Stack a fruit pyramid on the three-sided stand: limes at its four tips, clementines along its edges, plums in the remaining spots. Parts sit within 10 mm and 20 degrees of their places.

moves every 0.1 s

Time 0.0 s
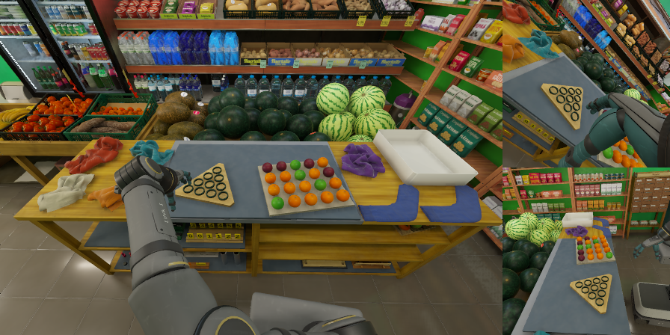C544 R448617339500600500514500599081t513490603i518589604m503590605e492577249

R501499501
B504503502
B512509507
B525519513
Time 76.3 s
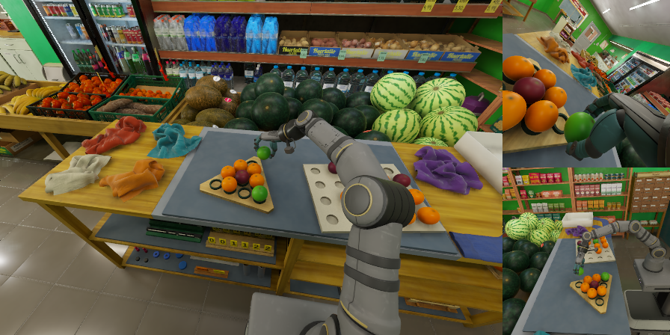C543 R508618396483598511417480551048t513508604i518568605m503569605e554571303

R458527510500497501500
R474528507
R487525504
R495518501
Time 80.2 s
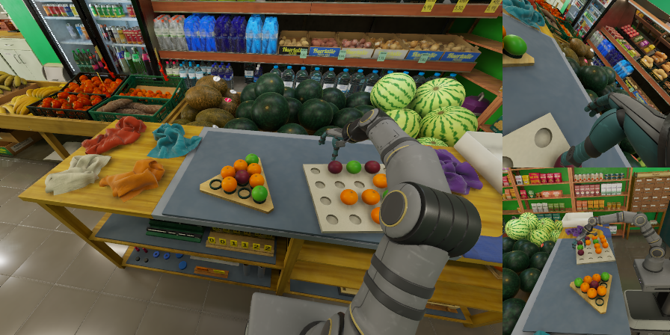C543 R569612393496600508472491596073t513496604i518582606m503582605e561561289

R580503495497524498500
R575508495497521498500
R567512496498517498500
R550515497498512499500
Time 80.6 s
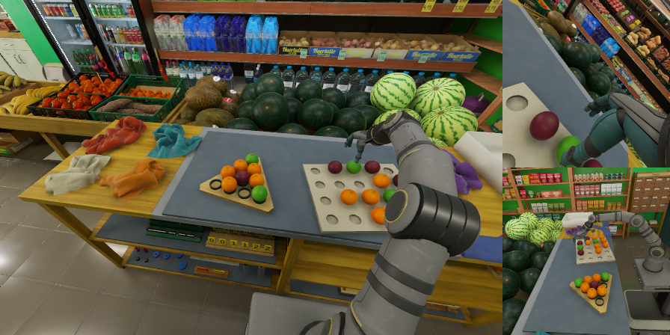C543 R594614391499600506497494600073t513496604i518582606m503582605e565564291

R534516498499507499500
R519512499
hold
hold
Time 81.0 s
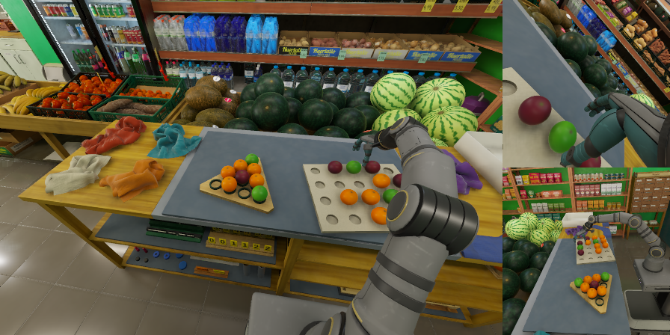C543 R600618391500600505501495600073t513496604i518582606m503582605e568567293

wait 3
R500500500
hold
R499501500
hold
hold
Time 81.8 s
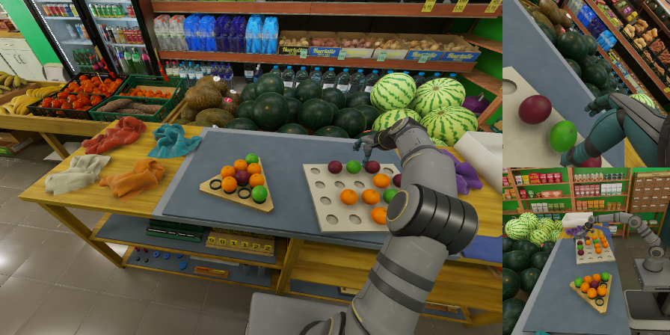C543 R600618391500600505501495600073t513496604i518582606m503582605e568567293

hold
hold
R500519501t500503500i500498500m500497500
R501536502t500505500i500496500m500495500
R501543503t500505500i500496500
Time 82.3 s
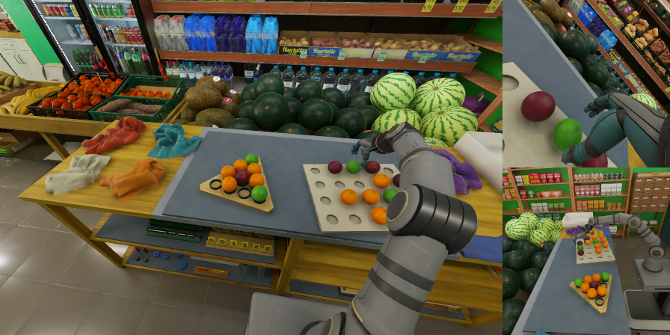C543 R600624392500600505501495600066t513500605i518579606m503578605e568568293

R500537502t500505500i500496500m500495500
R500524501500501500500t500505500i500496500m500495500
R500513500t500505500i500496500m500495500
Rt500505500i500496500m500495500
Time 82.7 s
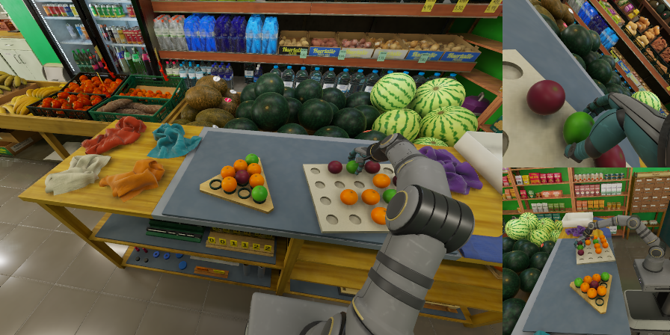C543 R600632392500600505502495600055t513505605i518574606m503573605e569569295

Rt500505500i500496500m500495500
Rt500499500i500496500m500495500
Rt500499500i500496500m501500500
Rt500502500i500500499m500499500
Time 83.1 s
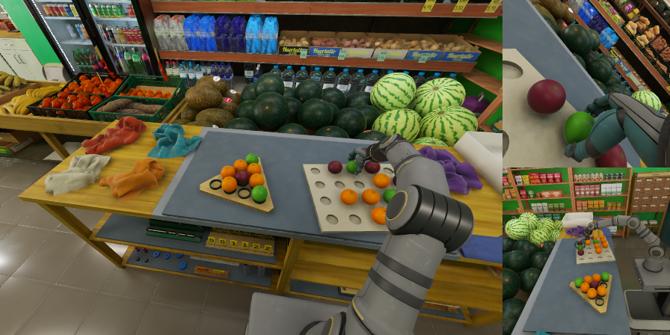C543 R600632392500600505502495600053t513505605i518571606m504570605e569569295

R501500500t500507500i500498500m500498500
Rt500512500i500495500m500496500
Ri499493500m500496499
R500499500t500512499i499492500m500495499
R500492500m500495499
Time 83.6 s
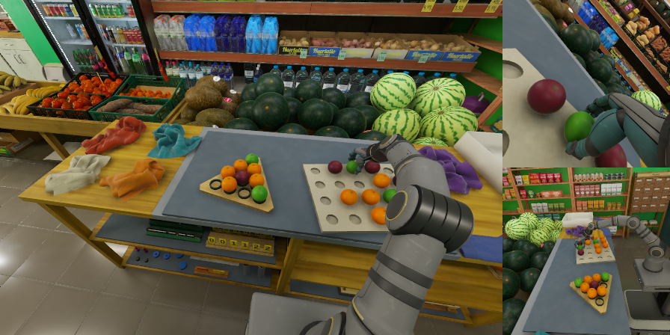C543 R600632392500600505502495600049t513508605i518570605m503569605e569569295

R499483500
R493469499500499500500i500493499
R483459498
R467454495500498500500
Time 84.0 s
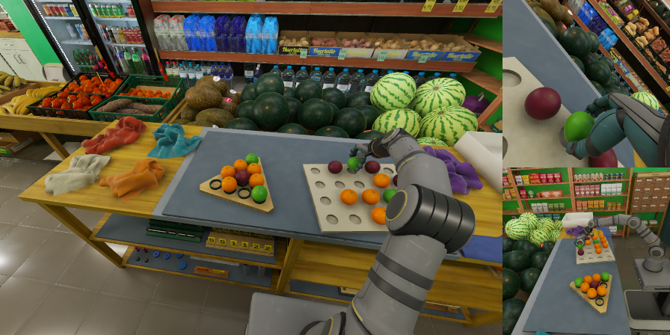C543 R599625392500600505501495600048t513509605i518569605m503569605e568568293

R451455493500497500500
R439461491500496500500
R432467490500495500500
R428473489500495500500
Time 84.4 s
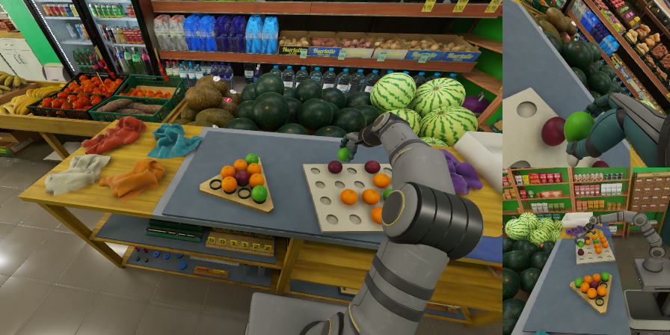C543 R583613390500600505498495600048t513509605i518569605m503569605e560560288

R425477488500494500500
R424481488500494500500
R423484488500494501500
R423487488500494501500
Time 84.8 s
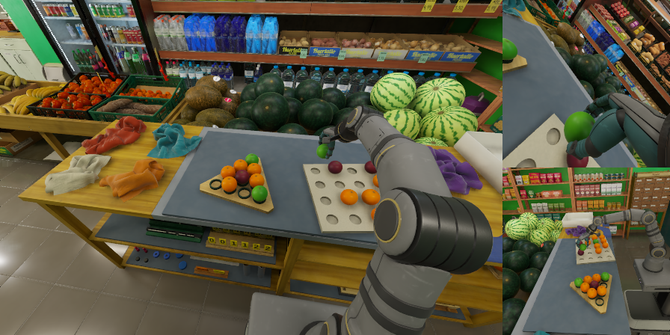C543 R561607386500600505492495600048t513509605i518569605m503569605e551554281

R423489488500494501500
R423491488500494500500
R423493488499493500500
R422495489499493500500
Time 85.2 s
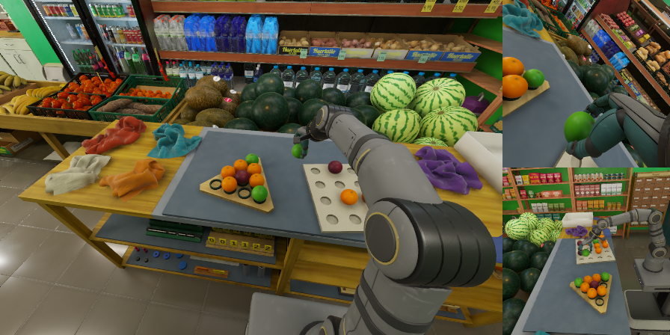C543 R540604383499600506487494599048t513509605i518569605m503569605e545552276

R422497489500493501500
R422500489500494501500
R423502488500494501500
R423504488500494500500
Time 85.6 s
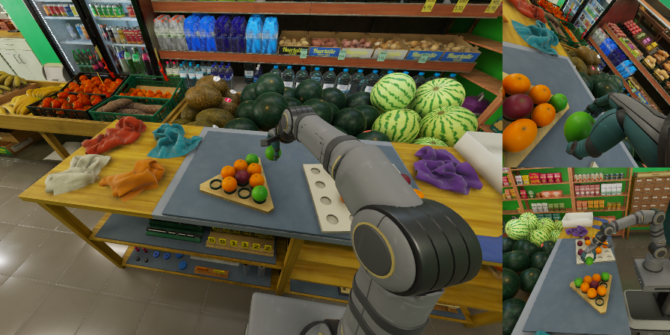C543 R514604379499600505479495598048t513509605i518569605m503569605e541552276

R423507488500494500500
R423510488500494500500
R424514488500494501500
R426521489500494501500
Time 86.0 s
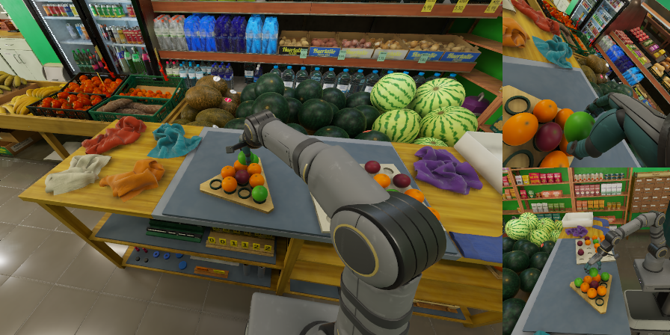C543 R491606376499600505473495596048t513509605i518569605m503569605e536553279

R429526489500495501500
R438534491500496500500
R449538492501496500500
R465540494
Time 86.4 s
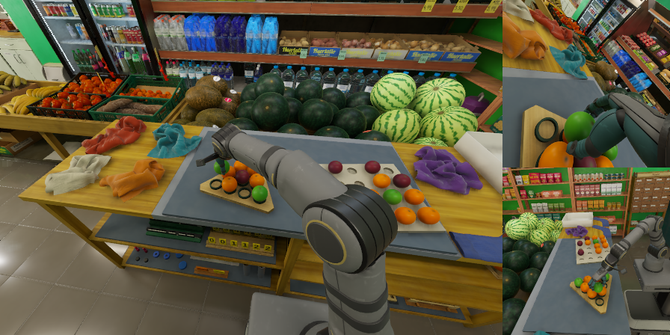C544 R473615371498600505469495595048t513509605i518569605m503569605e530556282

R478539496
R489532498500499501500
R496525499
hold
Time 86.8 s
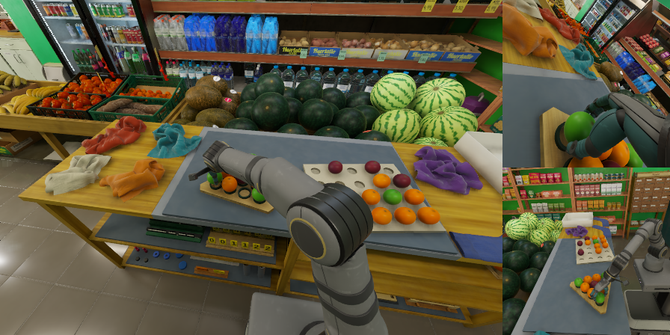C544 R467625370498600505468495594048t513509605i518569605m503569605e526558285

R501507500
R501502500500500500500
hold
hold
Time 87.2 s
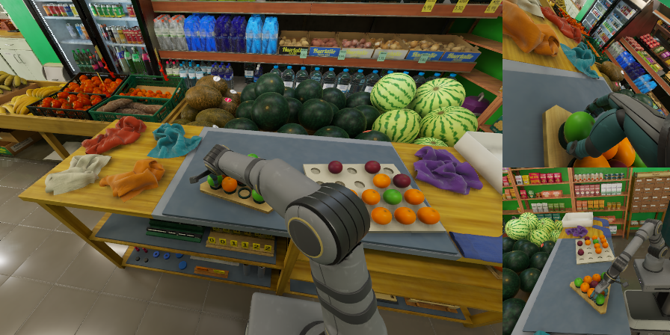C544 R467627370498600505467495594048t513509605i518569605m503569605e526559285

hold
hold
hold
hold
R502498500
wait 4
R501501500t500505500i500497500m500498500
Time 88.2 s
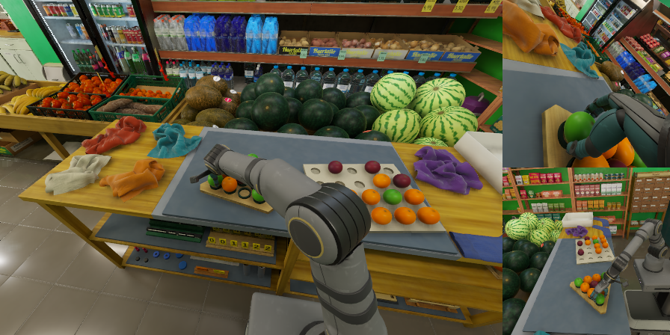C544 R467627370498600505467495594048t513509605i518569605m503569605e526559285

R501502500t499500500i500499500m500499500
Rt500499500i500501500m500501500
R501501500t500499500i500502500m500502500
Rt500499500i500503500m500503500
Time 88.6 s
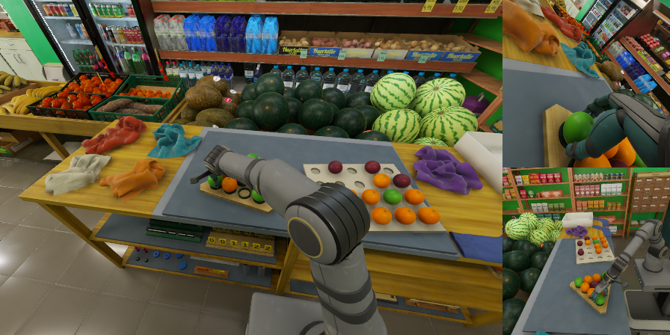C544 R467628370498600505467495594052t512506605i518571605m503571605e526559285

R501499500t500498500i500503500m500503500
R501494500t500492500i500508500m500508500
R502487499m500508500
R508476499500501500500
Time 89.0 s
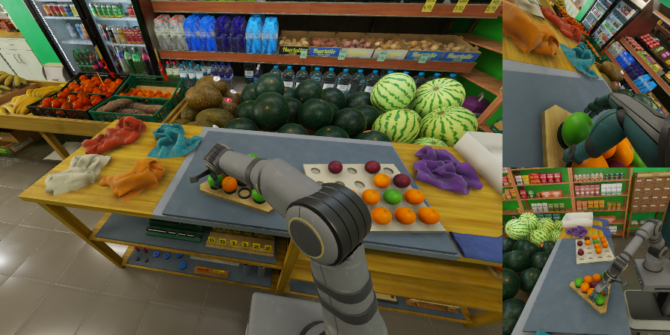C544 R467626370498600505468495594067t512500605i518579605m503579605e526558285

R518468498501502500500
R537467498502506499500
R556471497503510499500
R570477497504513498500
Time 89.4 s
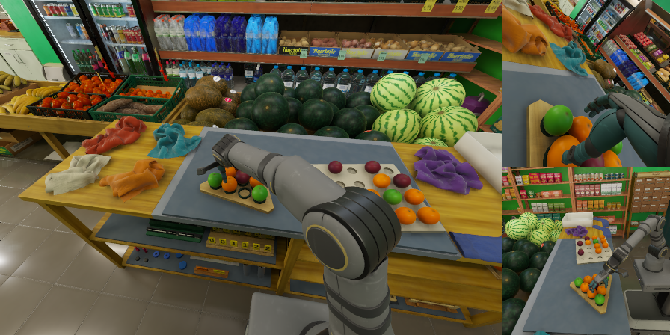C544 R478617369499600507473493596069t512498605i518580605m503580605e530555280

R577482496505516498500
R579486496505518498500
R581489496506520498500
R581491496506521498500
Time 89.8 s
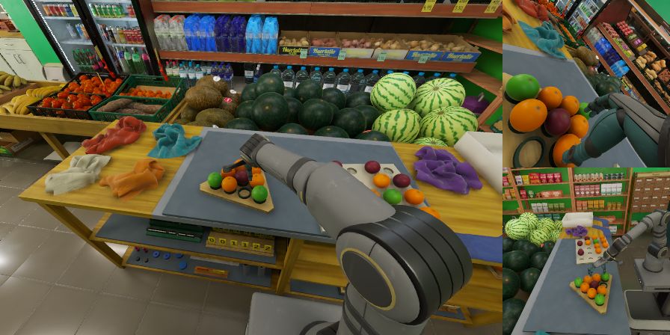C543 R500614370503599513491487599069t512498605i518580605m503580605e536551271

R581493496507522498500
R581494496507523497500
R581495497507524497500
R581496497507524497500
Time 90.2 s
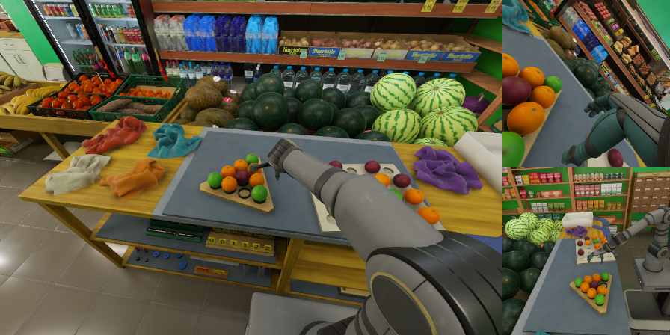C543 R524612370509598519514480597069t512498605i518580605m503580605e540549263

R581497497507524497500
R580497497507524497500
R580498498508525497500
R580498498508525497500
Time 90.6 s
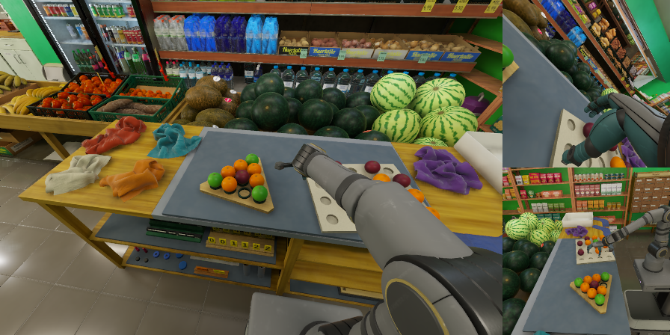C543 R548611369516596523537472589069t512498605i518580605m503580605e542548260

R580500498508524497500
R581500498507523497500
R581502498507523497500
R581503499507522497500
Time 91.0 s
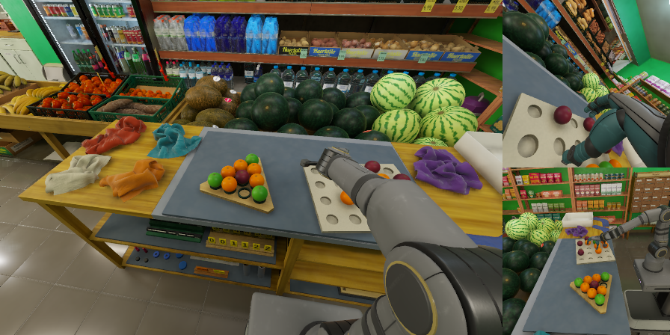C543 R572611369525594525556465575069t512498605i518580605m503580605e543549262

R581504499507521497500
R580505500506520497500
R579507500506519498500
R574509501505516498500
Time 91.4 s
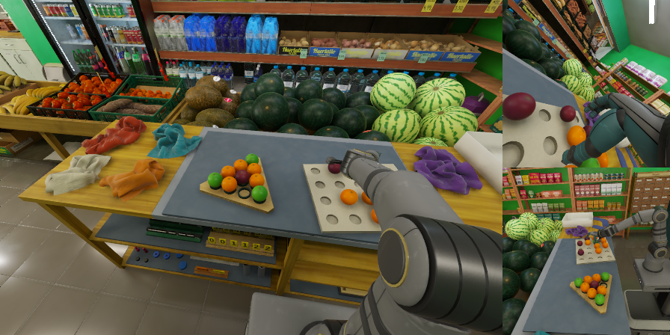C543 R596613369532591525569459560069t512498605i518580605m503580605e545550269

R566512501504513498500
R551513502503509499500
R537513502502506499500
R521510502
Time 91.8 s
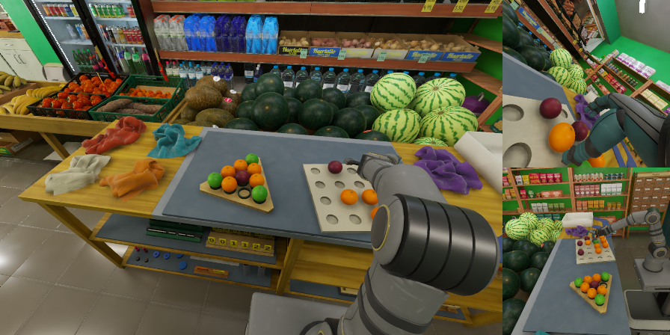C543 R612617369536590525574457551069t512498605i518580605m503580605e547552277

hold
hold
hold
hold
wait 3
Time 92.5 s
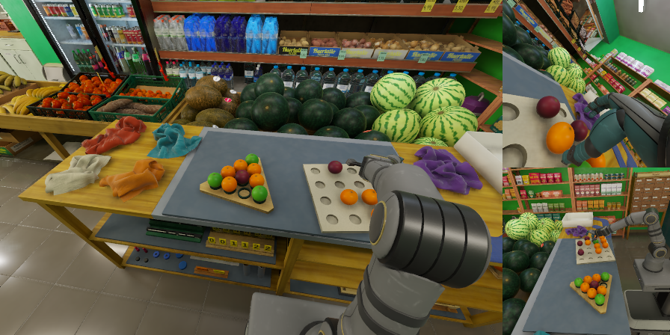C543 R613618369536590525574456551069t512498605i518580605m503580605e548553279

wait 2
R504512504
R509523507
R513532509
R514533509
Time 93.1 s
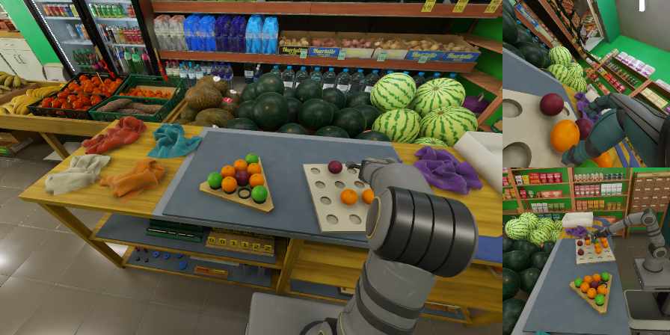C543 R615623371536590525574456551069t512498605i518580605m503580605e549555283

R511527507
R508520505
R505511503
hold
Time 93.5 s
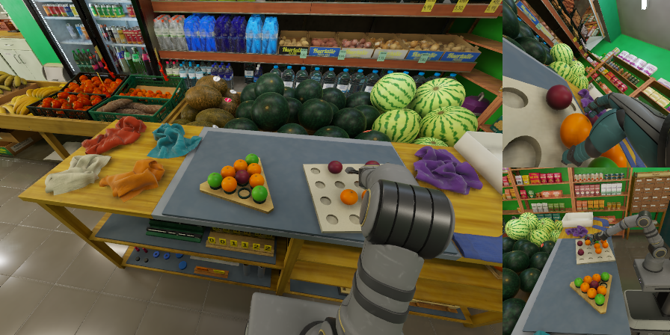C543 R618630373536590525574456550069t512498605i518580605m503580605e550558288

hold
hold
hold
Rt500504500i500495500m500495500
hold
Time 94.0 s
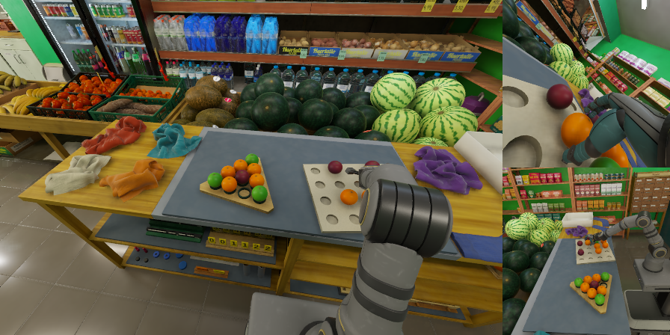C543 R618630373536590525574456551064t512500605i518577605m503578605e550558288

Rt500504500i500495500m500495500
Rt500504500i500495500m500495500
Rt500504500i500495500m500495500
Rt500504500i500495500m500495500
Rt500504500i500495500m500495500
Rt500504500i500499500m500495500
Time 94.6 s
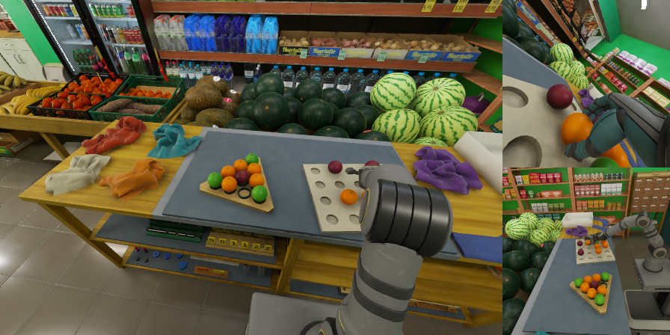C543 R618630373536590525574456550050t513507605i518570605m503569606e550558288

Rt500499500m500495500
Rt500502500i500498500m500499500
Rt500507500i500494500m500499499
Rt501512499i500492499m501497499
R500496500
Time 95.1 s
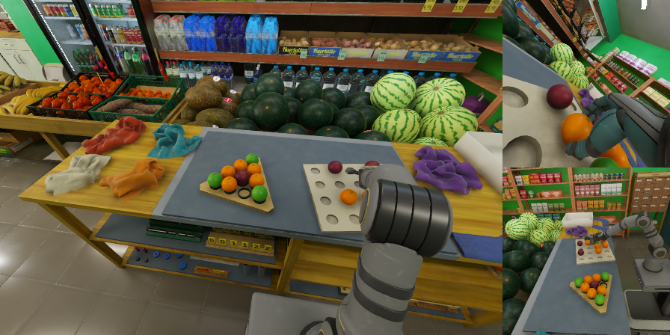C543 R618630373536590525574456551047t513508605i518568605m503568605e550558288

R500489500t501511499i499492499m500495499
R494479500
R483470499500499500500t500511499
R467466497500497500500
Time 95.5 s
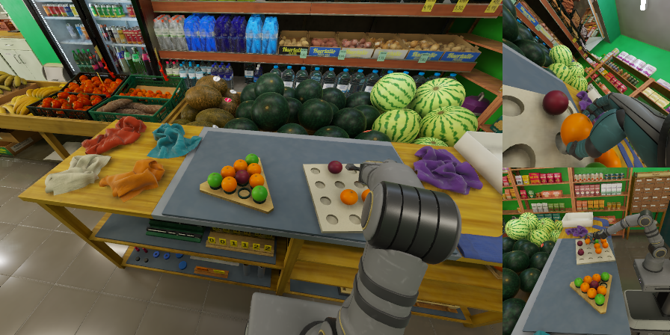C543 R616624373536590525574456551046t513508605i517568605m503567605e549556286

R451467495500494500500
R438471493500492500500
R431476492500490500500
R427480492500489500500
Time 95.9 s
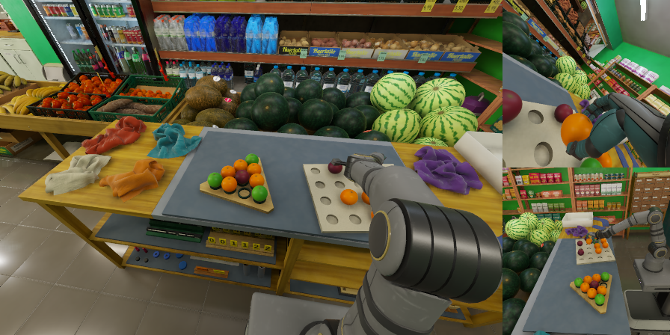C543 R598616371534590528570456556046t513508604i517568605m503567605e545551275

R426483492499488500500
R425485492499487500500
R424487492499487500500
R424489492500486500500
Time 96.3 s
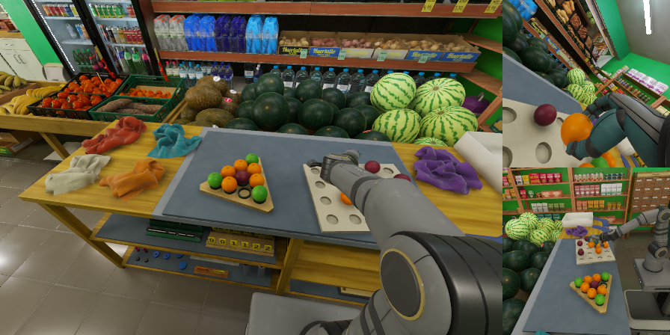C543 R575611369531590532562456565046t513508604i517568605m503567605e543549264

R424490492500486501500
R425492491500486501500
R424492492500486501500
R424494492500485500500
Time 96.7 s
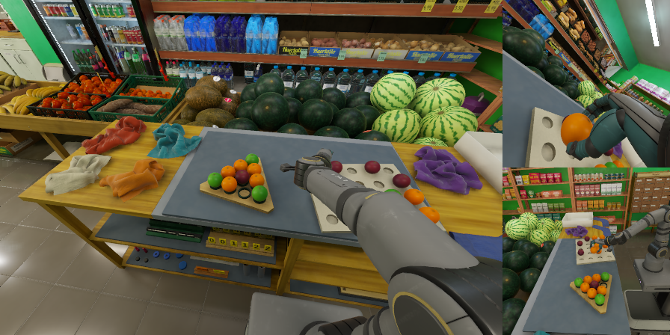C543 R552609366525590536552456573046t513508604i517568605m503567605e542548258

R424495492500485500500
R424497492499485500500
R424499492499486500500
R424502492499487500500
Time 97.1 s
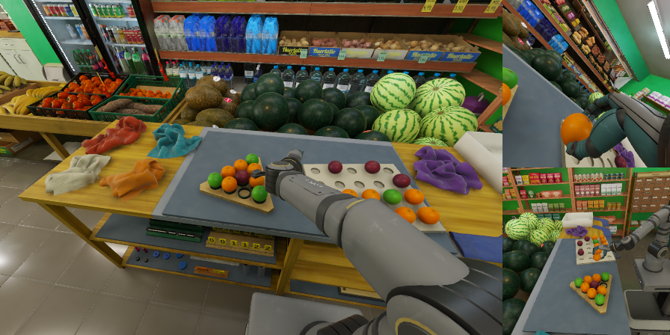C543 R529608364520590539540456580046t513508604i517568605m503567605e541548256

R424505492500488500500
R425508492500488501500
R425513492500489501500
R431520493500490501500
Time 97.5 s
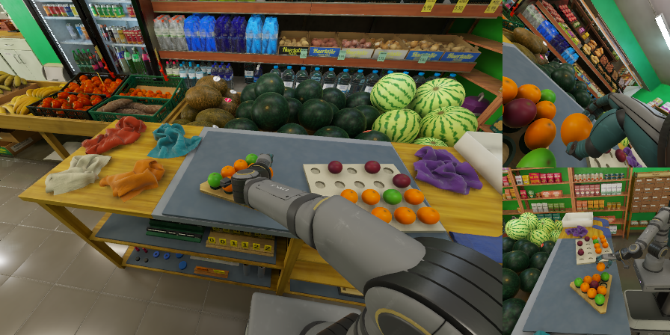C543 R506610361515590541530456585046t513508604i517568605m503567605e538549261

R440528494500492500500
R456534495500494500500
R473537497
R487535499
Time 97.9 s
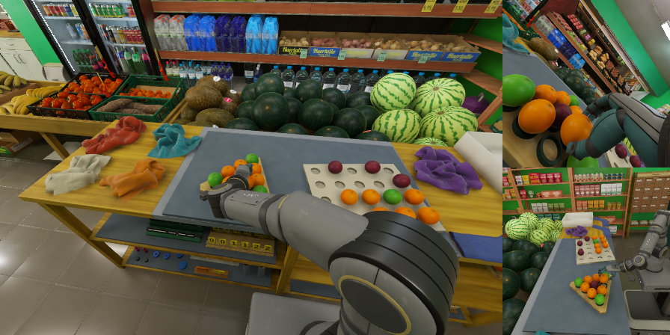C544 R495618358513590542525456586046t513508604i517568605m503567605e534549267

R495529500
R499520500500499501500
hold
hold
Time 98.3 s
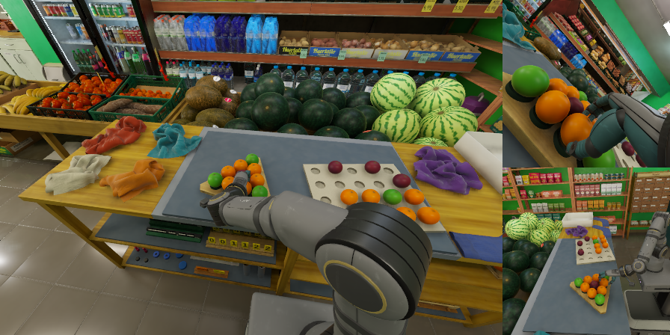C544 R493626358512590542525456586046t513508604i517568605m503567605e531551271

hold
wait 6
R502499500
hold
Rt499511499i501493500
